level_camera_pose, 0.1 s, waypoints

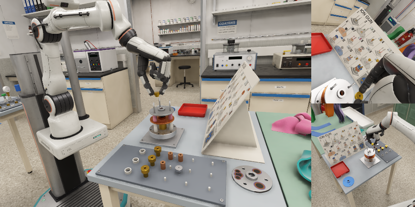R -8 170 635, 1 100 -6, 100 0 5, 7, tips 22 47 175, 22 85 177, 10 64 89, -15 61 80, -31 59 72. Base. Camera 373, -2 33 94, 100 7 0
R498542409501600494600500505007t500500500i500500500m500500500r500500500l500500500 B500500500

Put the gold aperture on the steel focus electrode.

R500546414501600495600500506000t501507498i501492498m500499501r500499501l501500501 B501500500
